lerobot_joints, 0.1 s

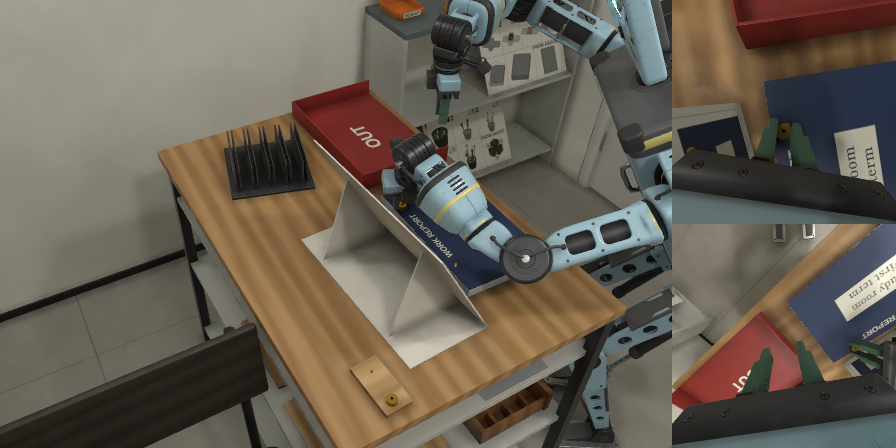R joints 143 28 -99 90 -71 90 -127, 538 -128 178, 0 1 -100, -14 99 1, 33. L joints 94 13 -45 75 62 -97 147, 618 55 42, 7 -35 -93, -98 -20 0, 19. Torso joints 334. Base. Camera 645 1237 1020, 8 -74 -66, -99 -11 0
{"right_j1.pos": 143.2, "right_j2.pos": 28.2, "right_j3.pos": -99.5, "right_j4.pos": 90.4, "right_j5.pos": -71.1, "right_j6.pos": 90.4, "right_j7.pos": -127.2, "right_grip.pos": 30, "left_j1.pos": 93.6, "left_j2.pos": 12.8, "left_j3.pos": -45.2, "left_j4.pos": 75.4, "left_j5.pos": 62.3, "left_j6.pos": -97.1, "left_j7.pos": 147.0, "left_grip.pos": 17, "t1.pos": 333.8, "forward.pos": 0.0, "left.pos": 0.0, "turn_left.pos": 0.0}

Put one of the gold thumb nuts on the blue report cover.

{"right_j1.pos": 143.1, "right_j2.pos": 28.0, "right_j3.pos": -99.5, "right_j4.pos": 90.1, "right_j5.pos": -71.1, "right_j6.pos": 90.5, "right_j7.pos": -127.4, "right_grip.pos": 30, "left_j1.pos": 93.6, "left_j2.pos": 12.6, "left_j3.pos": -45.4, "left_j4.pos": 74.3, "left_j5.pos": 62.2, "left_j6.pos": -97.2, "left_j7.pos": 146.5, "left_grip.pos": 0, "t1.pos": 333.7, "forward.pos": 0.1, "left.pos": -0.1, "turn_left.pos": 0.0}
